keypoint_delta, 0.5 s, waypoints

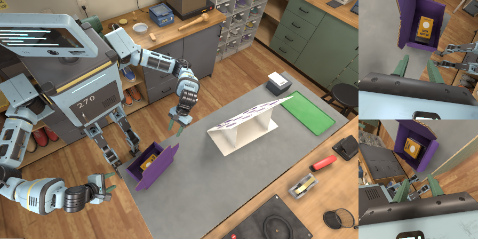R -300 932 260, 34 77 53, 9 54 -84, 48. L -22 925 515, -32 87 -37, -76 0 65, 47. Base. Camera 1114, 0 84 54, 100 -1 0

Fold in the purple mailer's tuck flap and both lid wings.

R543497462574438491494454581 L517474469516503494496501510 B500500500
